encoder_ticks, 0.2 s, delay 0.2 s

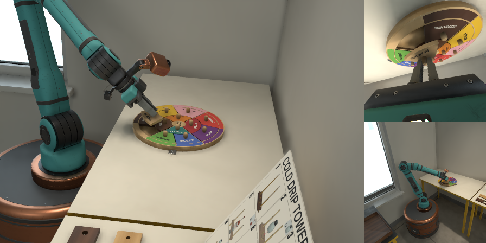R joints 18 -25 141 50 45 -75, 479 -9 77, 58 37 -72, -46 88 8, 13. Base. Camera 1131 -1115 687, -39 80 -45, 88 46 6
2252,1762,3654,2614,2556,1199,13,0,0,2048

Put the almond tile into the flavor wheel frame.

2282,1787,3668,2646,2556,1131,0,0,0,2048
